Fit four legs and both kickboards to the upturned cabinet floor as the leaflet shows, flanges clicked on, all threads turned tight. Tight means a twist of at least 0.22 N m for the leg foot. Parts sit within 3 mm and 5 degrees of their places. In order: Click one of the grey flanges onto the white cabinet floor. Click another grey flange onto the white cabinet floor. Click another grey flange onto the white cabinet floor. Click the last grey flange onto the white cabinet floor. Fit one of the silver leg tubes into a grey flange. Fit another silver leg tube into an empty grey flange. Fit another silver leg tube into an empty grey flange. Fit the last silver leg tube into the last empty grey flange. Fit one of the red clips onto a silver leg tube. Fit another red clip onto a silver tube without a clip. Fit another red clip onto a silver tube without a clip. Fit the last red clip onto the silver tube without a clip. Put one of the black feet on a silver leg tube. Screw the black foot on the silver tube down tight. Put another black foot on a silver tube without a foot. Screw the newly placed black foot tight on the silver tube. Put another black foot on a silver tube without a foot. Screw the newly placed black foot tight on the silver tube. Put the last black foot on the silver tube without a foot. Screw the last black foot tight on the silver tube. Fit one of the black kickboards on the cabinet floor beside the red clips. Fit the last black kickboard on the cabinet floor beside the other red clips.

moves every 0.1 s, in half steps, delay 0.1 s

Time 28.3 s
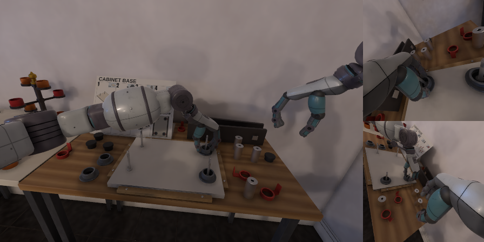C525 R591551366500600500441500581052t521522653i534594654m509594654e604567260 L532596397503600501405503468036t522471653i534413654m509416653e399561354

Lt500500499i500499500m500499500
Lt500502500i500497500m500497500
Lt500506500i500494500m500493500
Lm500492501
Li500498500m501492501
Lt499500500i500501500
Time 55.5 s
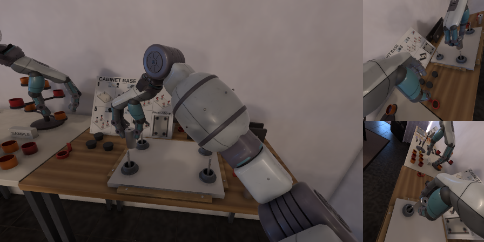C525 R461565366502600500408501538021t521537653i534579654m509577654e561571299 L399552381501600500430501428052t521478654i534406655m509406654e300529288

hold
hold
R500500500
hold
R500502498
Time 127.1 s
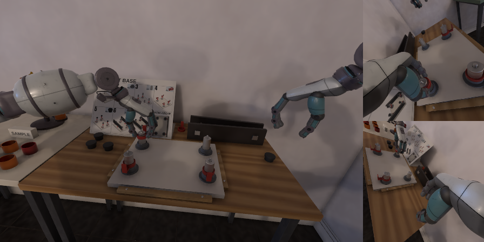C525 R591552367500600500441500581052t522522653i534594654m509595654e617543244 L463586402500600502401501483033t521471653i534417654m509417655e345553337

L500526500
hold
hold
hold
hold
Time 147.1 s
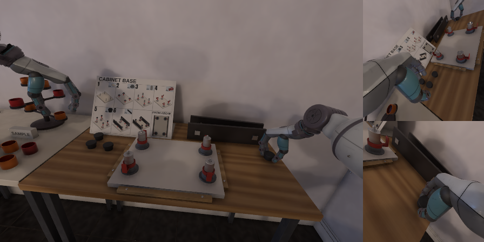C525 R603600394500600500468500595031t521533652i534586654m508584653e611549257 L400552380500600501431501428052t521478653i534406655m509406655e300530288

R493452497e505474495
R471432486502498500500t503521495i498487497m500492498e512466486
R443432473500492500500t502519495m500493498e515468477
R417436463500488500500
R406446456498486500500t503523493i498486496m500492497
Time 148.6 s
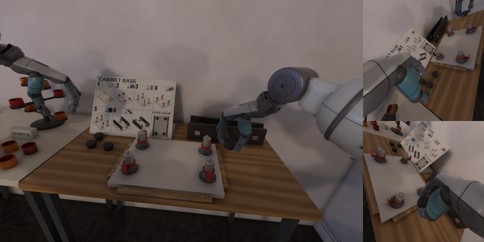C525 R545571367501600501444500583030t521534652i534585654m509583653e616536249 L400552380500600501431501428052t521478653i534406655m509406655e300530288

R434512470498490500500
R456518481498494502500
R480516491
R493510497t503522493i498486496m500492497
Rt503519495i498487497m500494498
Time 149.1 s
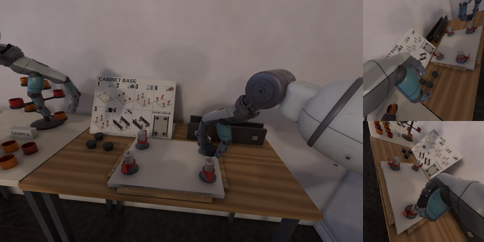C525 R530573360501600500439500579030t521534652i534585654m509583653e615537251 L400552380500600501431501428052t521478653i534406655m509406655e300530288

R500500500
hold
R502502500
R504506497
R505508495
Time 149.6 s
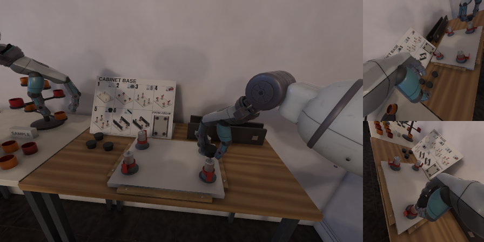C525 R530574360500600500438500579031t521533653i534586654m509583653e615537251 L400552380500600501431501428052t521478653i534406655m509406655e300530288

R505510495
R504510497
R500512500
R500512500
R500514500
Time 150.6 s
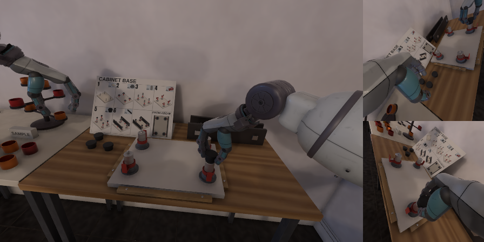C525 R531579359500600500438500579027t521536652i534585654m509582653e616540249 L400552380500600501431501428052t521478653i534406655m509406655e300530288

Rt502520494i498486496
Rt502517495i499488497m500496499
Rt502514496i499489498
Rt501506498i499496499m500498499
Rt499500500i499500500m500500499
Rt500499500i499500500m500501500
Ri500501500
Rm500501500
Rt500498500i500502500m500502500
Rt500496500i500504500m500504500
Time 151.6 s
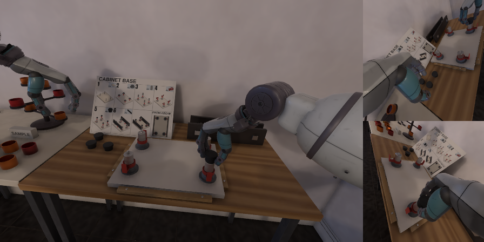C525 R531579359500600500438500579032t522533652i534587654m508584653e616540249 L400552380500600501431501428052t521478653i534406655m509406655e300530288

Rm500504500
Rt500496500
Ri500499500m500502501
R500490500t500494501i500503500m500505501
R500476500t500494501m500506501
R497456505e496474511
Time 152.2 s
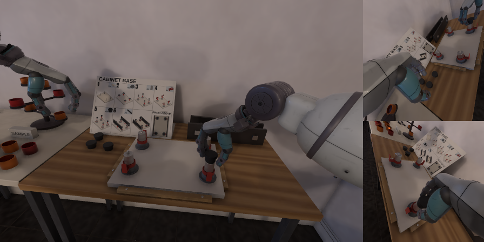C525 R531579359500600500438500579043t521527653i534591654m509590654e616540249 L400552380500600501431501428052t521478653i534406655m509406655e300530288

R492446513t500497500e491468520
R484458527
R477486536500498498500
R484512529
R492520513
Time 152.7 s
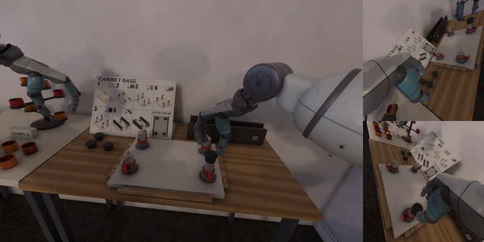C525 R528569364500600500438500579052t521522653i534594654m509594654e613535255 L400552380500600501431501428052t521478653i534406655m509406655e300530288

R500520502
R502516498
R500514500
hold
hold
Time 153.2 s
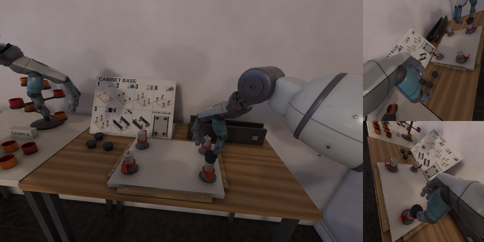C525 R527572365501600500438501578051t521523653i534594654m509594654e612537257 L400551380500600501431501428052t521478653i534406655m509406655e300530288

Rt501499501
hold
R495514497
R480514489
R464514492
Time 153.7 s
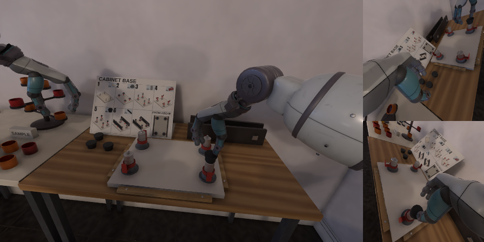C525 R526572365502600499438502578052t519522653i534594654m509594654e611536257 L400552380500600501431501428052t521478653i534406655m509406655e300530288

R453514510t504500500
R461516533e479504534
R486514553t505504500e481504531
R519514556e489508518
R547514539t501508500e503514495
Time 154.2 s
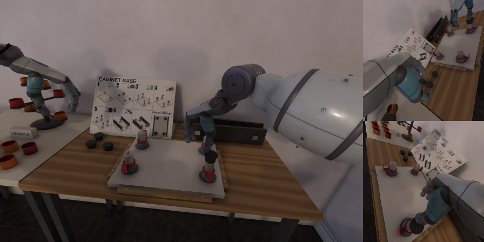C525 R519572371502600499438502578058t524516653i534594654m509594654e607536264 L399552380500600501431501428052t521478653i534406655m509406655e300530288

R561514513t498508500e518512471
R560514480t496507500e531512451
R542514457t494505500
R513514443t492501500
R483514446502500502500t493495500
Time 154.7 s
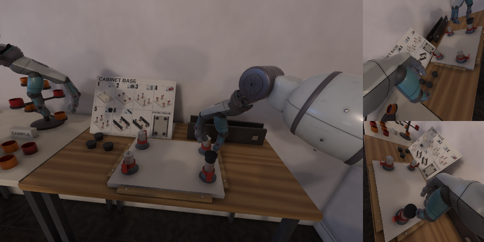C525 R530572369502600499438501579043t524530653i534594654m509594654e610536259 L400552380500600501431501428052t521478653i534406655m509406655e300530288

R457514462t496492501
R443514487t500491501e492502515
R444516519t503492501e478500538
R461516545t505495501e473504545
R489514560t507499501e476508538
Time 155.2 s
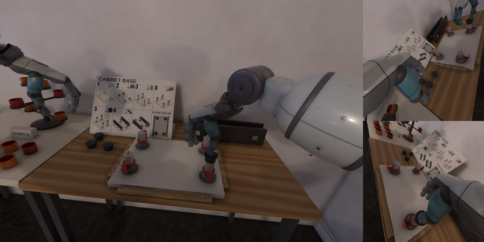C525 R520572365502600499438502579057t517517653i534594654m509594654e610536259 L400551380500600501431501428052t521478653i534406655m509406655e300530288

R519514558t505504500e487512520
R547514541t501507500e503514495
R563514512t497508500e518516471
R562514480t495508500e531514451
R544514457t493506500e535510442
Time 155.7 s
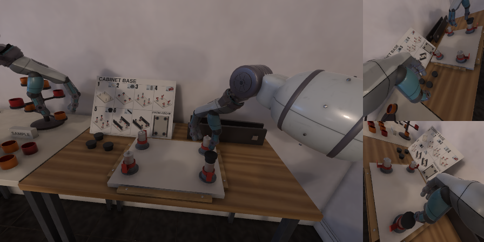C525 R527572374502600498439502579053t528521654i534594654m509594654e607536264 L400552380500600501431501428052t521478653i534406655m509406655e300530288

R515514443t492502500e533508442
R485514446t492497500
R457516462t495493500
R444516489t498491501
R443516521t502491501
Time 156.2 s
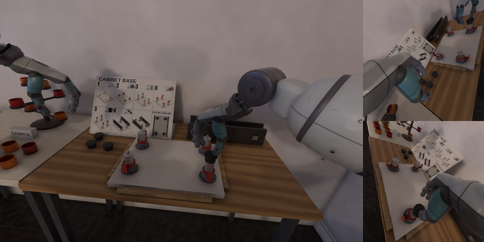C525 R525573363501600500438501579047t515526652i534594654m509594654e613537255 L400552380500600501431501428052t521478653i534406655m509406655e300529288

R461514545t505494501
R489514560t507500501e476504538
R521514557t505506500e487506520
R549514541t501509500e503510495
R563514512t498509500e520514471
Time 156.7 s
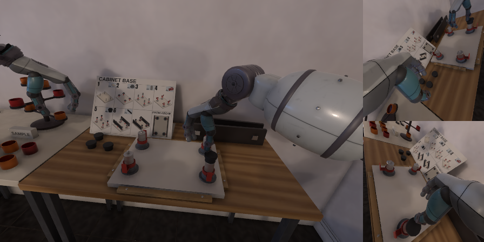C525 R521573373502600498438502579058t525515653i534594654m509594654e606536266 L399552380500600501431501428052t521478653i534406655m509406655e300529288

R560514480t495508500e531512451
R544514457t493506500
R515514443t492502500
R485516446t492497500
R457516462t495492500
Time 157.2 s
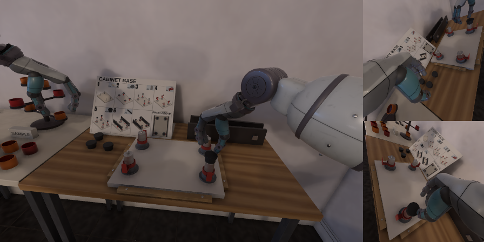C525 R530573366501600500439501579043t521531652i534594654m509594654e612537257 L400552380500600501431501428052t521478653i534406655m509406655e300529288

R444516489t499490501e492502515
R442516519t503491501e478500538
R461516545t506495501e473504545
R489514560t507501501e476510538
R519514558t505506501e487512520
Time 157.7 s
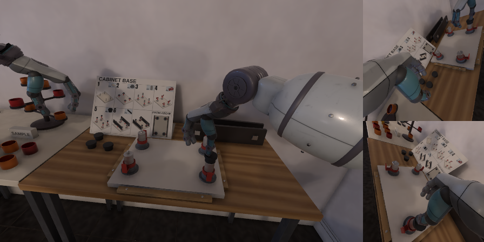C525 R519573368502600499438502579060t520514653i534594654m509594654e609536262 L400552380500600501431501428052t521478653i534406655m509406655e300529288

R547514541t501508500
R563514512t498508500
R562514480t495507499
R544514457t494506499
R515514443t492502500e533506442
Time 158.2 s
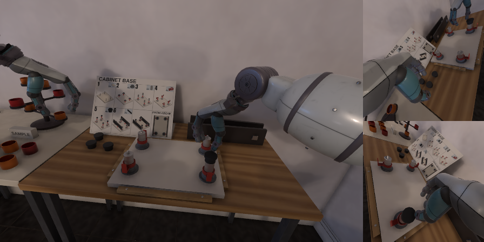C525 R529573371501600499438502579048t527526653i534594654m509594654e609537262 L400552380500600501431501428052t521478653i534406655m509406655e300530288

R485514446t493497501
R457514462t495493501
R444516489t499490501
R443516521t503491501
R461516545t506494501
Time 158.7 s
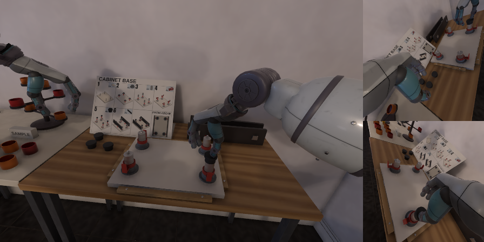C525 R522573363502600500438501579052t514522652i534594654m509594654e612537257 L400552380500600501431501428052t521478653i534406655m509406655e300529288

R489516560t507500501e476504538
R519514558t504506501e487504520
R547514541t500509500e503510495
R563514512t497509500e520514471
R562514482t495508500e532514448
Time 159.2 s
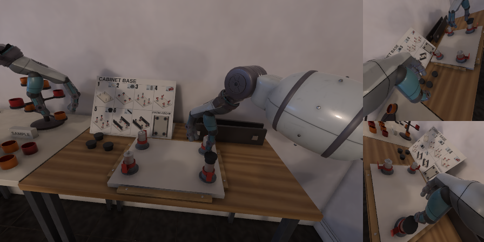C525 R524573374502600498438503579056t527518654i534594654m509594654e606536266 L399552380500600501431501428052t521478653i534406655m509406655e300530288

R546514456t493505500e535512442
R515514443t492498500e532510444
R486516448t493492500e520508462
R461514474t497487501
R457514497t501487502
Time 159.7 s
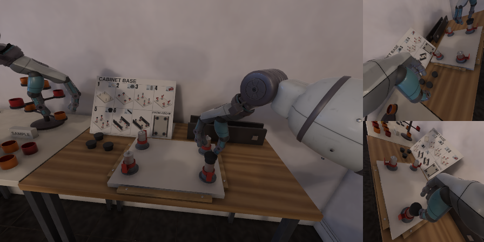C525 R528573364501600500438501579043t515531651i534594654m509594654e613537255 L400551380500600501431501428052t521478653i534406655m509406655e300530288

R470514505t506488502
Rt510493502
Rt513497502
Rt514499501
Rt515501501
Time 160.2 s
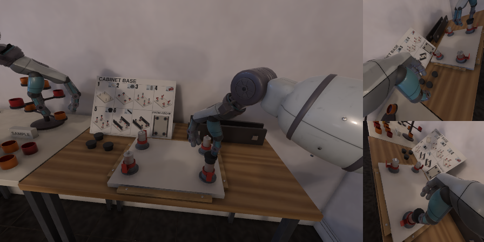C525 R524573365502600500438502578056t514517653i534594654m509594654e611537259 L400552380500600501431501428052t521478653i534406655m509406655e300529288

R498502498t514502501
R498486498t513503501
R509482491503494504500t509504500
R525488480502482502500t497503499
R534500474500476502500t493502499
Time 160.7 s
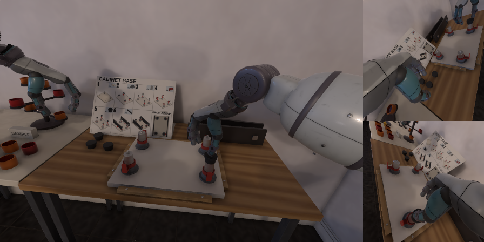C525 R524571364501600500435501576053t530520654i534594654m509594654e611537258 L400552380500600501431501428052t521478653i534406655m509406655e300529288

R535504476500474502500t493501500e514506473
R526514484500482500500t496500500
R511526492
R500530498
R500526502
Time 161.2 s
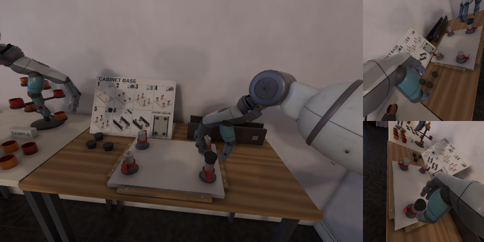C525 R530575360501600501425500566052t522522653i534594654m509594654e614539252 L400552380500600501431501428052t521478653i534406655m509406655e300530288

R500514502
hold
hold
Rt500501500i500499500m501499500
R500502500t500502500
Rt501511498i499495499m500496499
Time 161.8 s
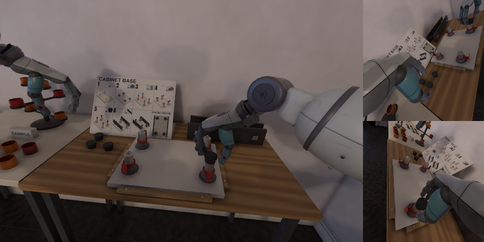C525 R530577360501600500425500566051t521522653i534593654m509594654e614541252 L400552380500600501431501428052t521478653i534406655m509406655e300530288

Rt500502500i500498500m500498500
Rt500506499i500497500m500497500
Rt501514498i500493500m500493499
Rt502527493i499487497m499487496
Rt502528492i498485497m499487496
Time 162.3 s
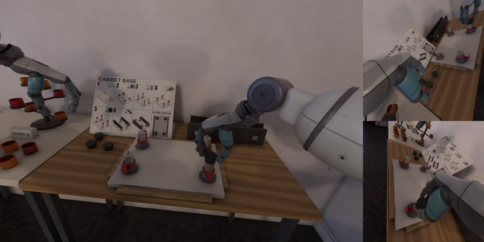C525 R530577360501600500425501566037t522531652i534589654m509587653e614541252 L400552380500600501431501428052t521478653i534406655m509406655e300530288

Rt503529491i498483496m499487496
R500500500
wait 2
R500500500500522500500
R500502500500546500500
R500502500500562500500
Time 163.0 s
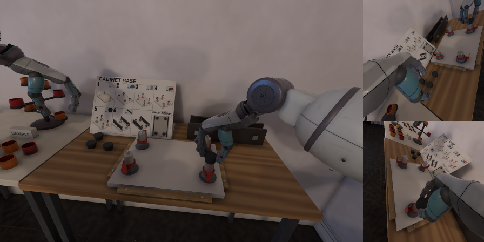C525 R530577360501600500431501573034t521532652i534588654m508586653e614541251 L400552380500600501431501428052t521478653i534406655m509406655e300530288

R500502502500568500500e507478491
R500502502502572500500
R500502502502572500500
R501502504502568500500
R501502504500562498500
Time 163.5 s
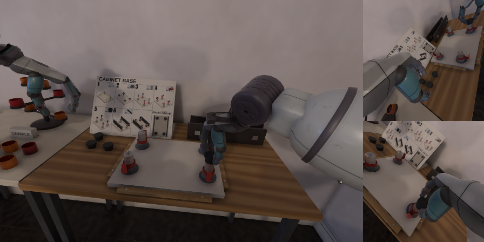C525 R530577359500600500483500599034t517532652i535587654m508585653e615537250 L400552380500600501431501428052t521478653i534406655m509406655e300530288

R501500504500552498500t510529491e486488529
R503500504500542498500
R503500504500530498500
R503502506500522498500t513530491
R503502506500516498500
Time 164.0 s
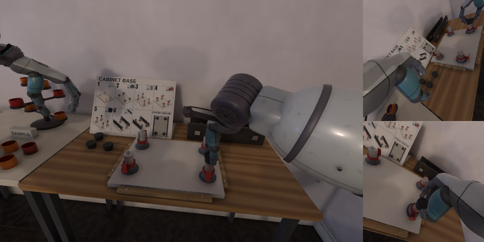C525 R530577359500600500519500598033t515532652i535586654m508585653e612535256 L400552380500600501431501428052t521478653i534406655m509406655e300530288

R503500504500514498500
R503502504500514498500t514530491
R503502504500514500500
R503502504500514500500
R503502506500516500500t514531491i496485496m500490497
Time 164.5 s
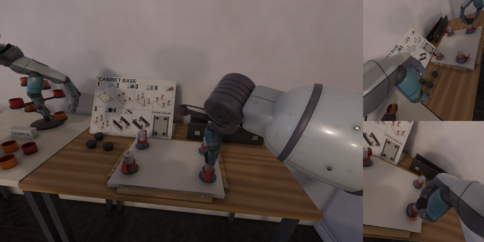C525 R530577359500600501529499596033t517532652i535586654m508584653e611535258 L400552380500600501431501428052t521478653i534406655m509406655e300530288

R501502506500516498500
R501502506500516498500
R503502504500514498500t515531490e492494513
R503502504500516500500
R501502504500524500500
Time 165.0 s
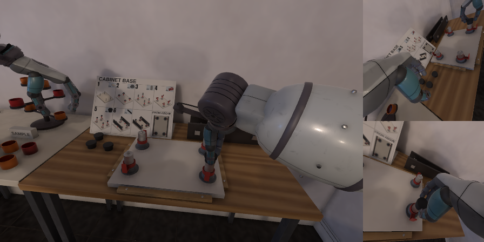C525 R530577359501600501539499592034t518531653i534586654m508583653e610535261 L400552380500600501431501428052t521478653i534406655m509406655e300530288

R501502504500532500500
R501502506500528498500t515532490
R500502502500500500500
hold
hold
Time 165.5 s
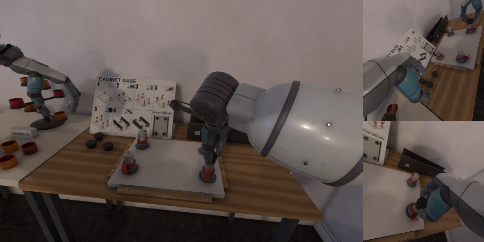C525 R530577359500600501549499587034t520531653i534586654m508583653e608535264 L400552380500600501431501428052t521478653i534406655m509406655e300530288

hold
hold
R500500502500500500500
hold
hold
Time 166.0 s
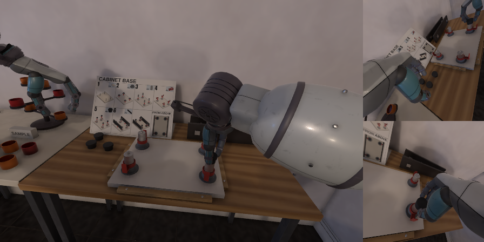C525 R530577359500600501548499588034t521531653i534587654m508583653e608535263 L400552380500600501431501428052t521478653i534406655m509406655e300530288

hold
hold
R500500500500500500500
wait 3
R500500500500500500500
hold
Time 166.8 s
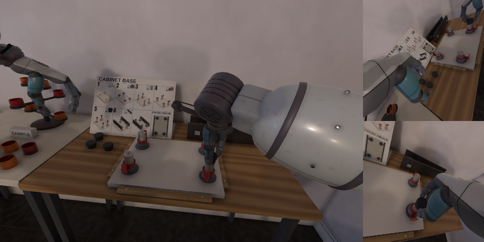C525 R530577359500600501547499588034t522531653i534587654m508583653e609535262 L400552380500600501431501428052t521478653i534406655m509406655e300530288

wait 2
Rt509524493i497487497m500494498
Rt503508498i499495499m500498499
Rt500499500i500501500m500501500
hold
Rt501500500
Rt501500500i500501500m500501500
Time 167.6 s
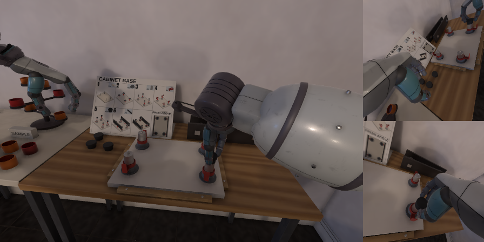C525 R530577359500600501546499589038t521529653i534589655m508585654e609535262 L400552380500600501431501428052t521478653i534406655m509406655e300530288

Rt501498500i500503500m500503500
Rt501496500i500504500m500505500
Rm500503500
Rt500497500i500501500
Rt499499500i500498500m500501500
Rm500501501
